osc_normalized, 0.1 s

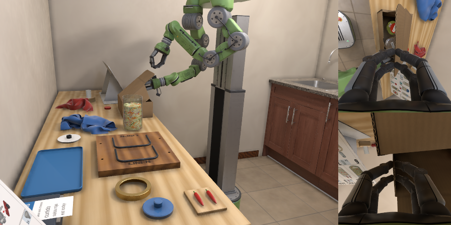R 480 -111 137, 98 -4 -21, 6 100 7, 0, tips 19 -8 146, 18 6 145, -18 6 146, -18 -7 145. L 400 1 290, 47 0 -89, 89 0 47, 0, tips 18 7 146, 18 -6 147, -18 -7 146, -18 5 147. Base. Camera 797 1566 460, -29 -92 -28, -95 30 2

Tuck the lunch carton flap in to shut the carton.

[0.000, 0.000, 0.000, 0.000, 0.000, 0.000, 1.00, 0.000, 0.000, 0.000, 0.000, 0.000, 0.000, 0.000, 0.000, 0.000, 0.000, 0.000, 0.000, 0.008, 0.000, -0.017, 0.000, 0.000, 0.000, 1.00, 0.000, 0.000, 0.000, 0.000, 0.000, 0.000, 0.000, -0.006, 0.000, 0.000, 0.000, 0.000, 0.000, 0.000, 0.000]
